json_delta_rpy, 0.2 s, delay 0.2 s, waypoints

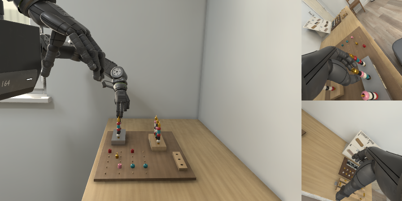R 434 -308 378, 0 0 -100, 100 0 0, 81, tips 13 -10 103, 18 89 104, 3 90 105, -11 90 102, -24 88 86. L 375 337 130, 0 0 -100, -34 94 0, 18, tips 13 -24 105, 20 -55 105, 5 -54 106, -8 -35 53, -18 -33 48. Base. Camera 608 -711 416, -8 98 -20, 100 9 3

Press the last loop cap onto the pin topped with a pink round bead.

{"right": {"position": {"x": -0.1, "y": -0.5, "z": -0.1}, "rotation": {"roll": 0.0, "pitch": -0.1, "yaw": 0.0}, "thumb": {"thumb_x": 0.0, "thumb_y": 0.1, "thumb_z": 0.0}}, "left": {"position": {"x": 0.1, "y": 0.2, "z": 7.4}, "rotation": {"roll": -0.3, "pitch": 0.0, "yaw": -0.2}, "grip": 0.21, "thumb": {"thumb_x": 0.1, "thumb_y": 0.6, "thumb_z": 0.0}, "index": {"index_x": 0.0, "index_y": 1.0, "index_z": 0.0}, "middle": {"middle_x": 0.0, "middle_y": -0.1, "middle_z": 0.0}, "ring": {"ring_x": 0.0, "ring_y": 1.2, "ring_z": 2.9}, "little": {"little_x": 0.2, "little_y": 0.0, "little_z": 0.5}}, "base": {"forward": 0.1, "left": -0.3, "turn_left": 0.0}}
